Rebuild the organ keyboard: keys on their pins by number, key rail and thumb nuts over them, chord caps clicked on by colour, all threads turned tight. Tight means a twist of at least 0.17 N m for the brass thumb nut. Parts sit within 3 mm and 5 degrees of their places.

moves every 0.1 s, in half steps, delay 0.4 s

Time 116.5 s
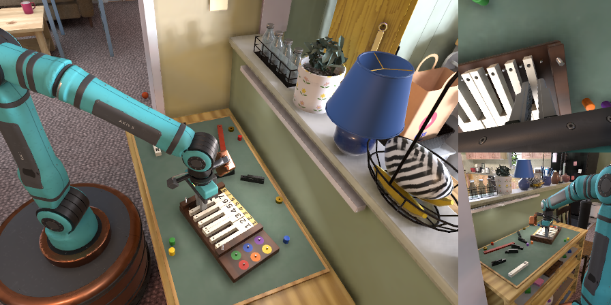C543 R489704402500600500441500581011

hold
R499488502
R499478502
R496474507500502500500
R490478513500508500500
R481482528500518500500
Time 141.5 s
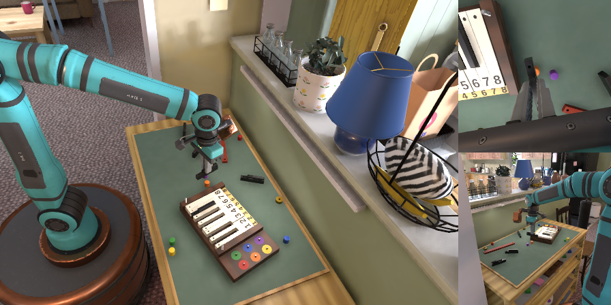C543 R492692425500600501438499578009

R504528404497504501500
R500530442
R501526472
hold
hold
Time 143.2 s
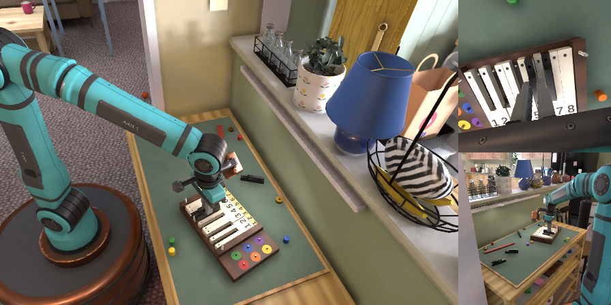C543 R494698394499600500441500581009

R497520501
R498516499
R498510499
hold
hold
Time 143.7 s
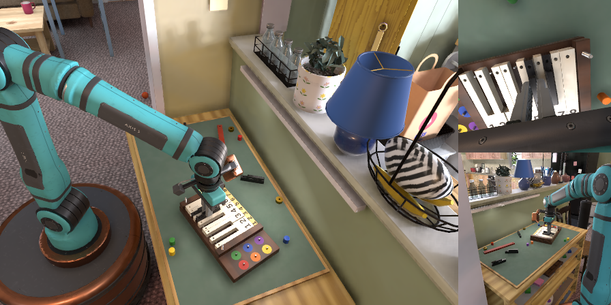C543 R494702394499600500441500581009

R497502501500500500507
hold
hold
hold
hold
hold
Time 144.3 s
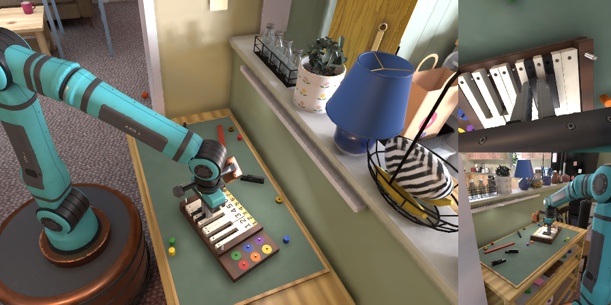C543 R494703394499600500441499581016

R500490500
R499478502
R497472512500496500500
R491474530500492500500
R482474564500482500500
R474474597500474500500
R467474623500466500500
R464478635501464498505
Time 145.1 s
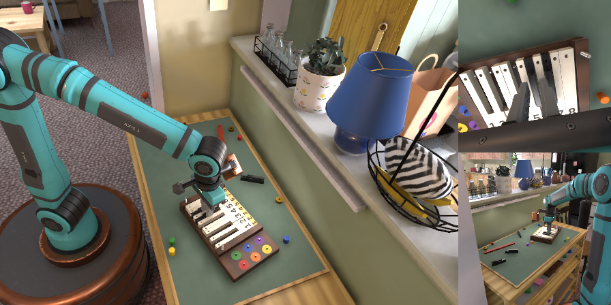C543 R494699395499600500440499580016

R463484641501462498500
R462488643503462499500
R462492643502462501500
R462496643502462501500
R462500643502462501500
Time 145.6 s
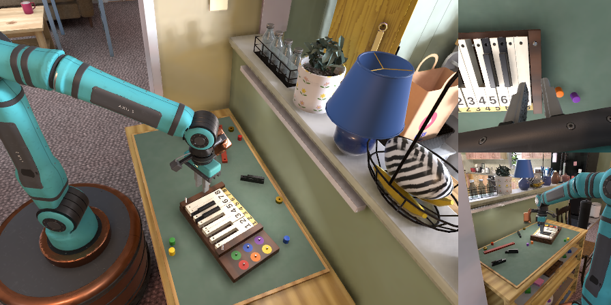C543 R488694419500600500424500565021

R462502643502462501500
R463504641502462501500
R465508642503462499500
R464512644503462499500
R464514644503462499500
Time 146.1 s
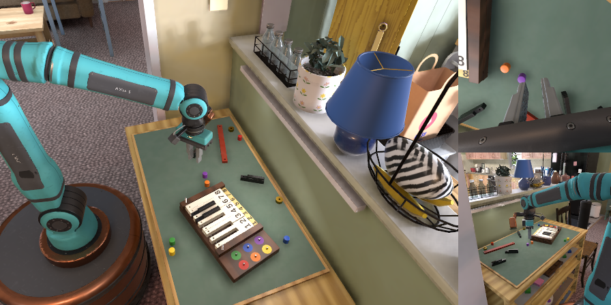C543 R480693448500600499409500541021

R462518643502460501500
R464522640502462501500
R465530631502464501500
R470536615502470501500
R478536583503478499500
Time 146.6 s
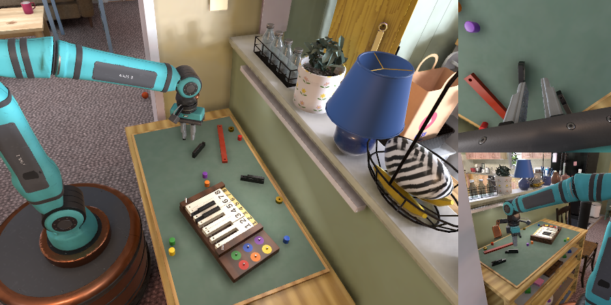C543 R472694478500600499401500515021

R487532548503486499500
R495520520
hold
R499504502
hold
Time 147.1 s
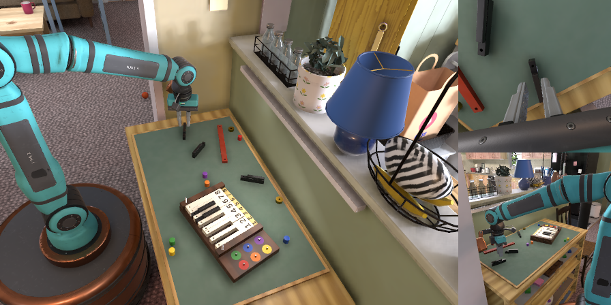C543 R466701499500600500400500494021

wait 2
R498508499500502500500
R498514499
R498526499
R498532499500502500500
R497530501
